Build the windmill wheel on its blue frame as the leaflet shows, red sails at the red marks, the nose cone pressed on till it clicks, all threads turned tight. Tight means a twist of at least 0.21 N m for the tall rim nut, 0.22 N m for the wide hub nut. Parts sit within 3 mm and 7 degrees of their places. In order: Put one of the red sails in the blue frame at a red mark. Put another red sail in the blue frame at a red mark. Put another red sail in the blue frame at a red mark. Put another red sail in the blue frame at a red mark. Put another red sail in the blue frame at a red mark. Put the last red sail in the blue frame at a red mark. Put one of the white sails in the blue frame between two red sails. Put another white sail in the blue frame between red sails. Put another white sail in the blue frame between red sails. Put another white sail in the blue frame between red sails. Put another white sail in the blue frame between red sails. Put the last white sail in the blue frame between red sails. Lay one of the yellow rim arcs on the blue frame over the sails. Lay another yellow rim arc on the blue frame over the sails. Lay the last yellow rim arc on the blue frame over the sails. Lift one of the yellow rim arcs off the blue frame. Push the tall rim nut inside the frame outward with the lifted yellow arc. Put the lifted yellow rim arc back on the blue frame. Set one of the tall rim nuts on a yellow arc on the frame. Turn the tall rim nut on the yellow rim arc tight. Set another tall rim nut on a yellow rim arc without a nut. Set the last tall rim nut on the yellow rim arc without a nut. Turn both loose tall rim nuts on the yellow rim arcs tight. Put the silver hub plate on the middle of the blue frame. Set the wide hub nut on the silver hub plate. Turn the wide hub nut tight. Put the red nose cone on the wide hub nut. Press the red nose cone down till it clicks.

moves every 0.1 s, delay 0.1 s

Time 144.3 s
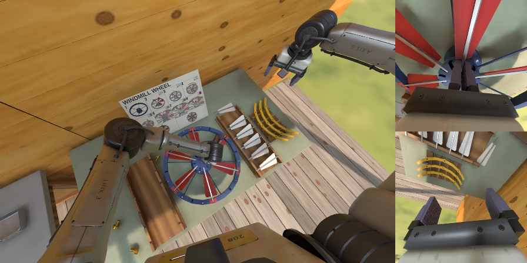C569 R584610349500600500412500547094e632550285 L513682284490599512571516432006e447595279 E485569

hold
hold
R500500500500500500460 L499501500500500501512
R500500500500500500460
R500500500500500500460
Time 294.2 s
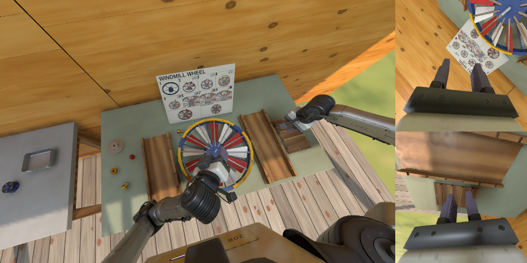C569 R612655314499600500444500583022e653572254 L523616273541551576426567494046e453654223 E485569

L534501481494518493500e473475550
L528508478490517495500e473471550
L521514476487516498500e473467548
L513520475485513501500e474464546
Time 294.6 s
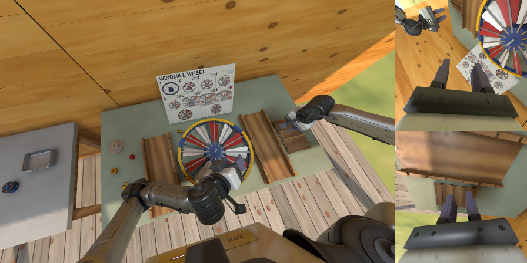C569 R612655314499600500444500583022e653572254 L535619265560556557431572502046e442643242 E485569

L505525476483510504500e476461543
L497529478481507506500e476458540
L489531481480504509500e478456537
L481531484480500511500e479454533
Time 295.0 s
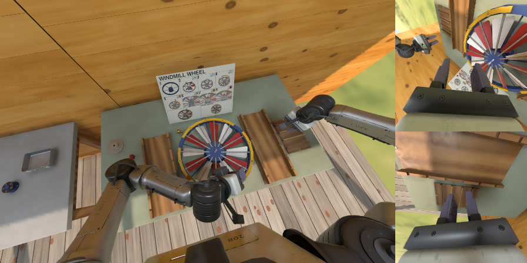C569 R612655314499600500444500583022e653572254 L535629257561570538426567494046e435631255 E485569

L474530488480496513500e481453530
L469528492481493514500e482453526
L465525495482490515500e484454522
L463522498484488515500e484454519
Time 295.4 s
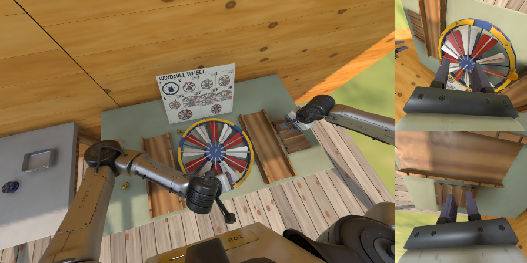C569 R612655314499600500444500583022e653572254 L525641253545587521417549473046e427613267 E485569

L462518500485486515500e486455516
L462514502487485514500e488458512
L463510503489484514500e490460510
L466508504491485513500e491466507
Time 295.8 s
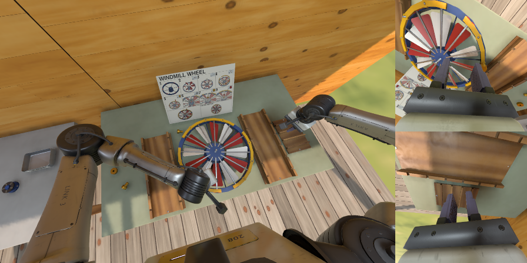C569 R612655314499600500444500583022e653572254 L507648253521597508419522446046e421591274 E485569

L469505504493485511500e492469505
L472503504494486509500e494471503
L476501503495488508500e495476502
L481501503497490507500e498480502
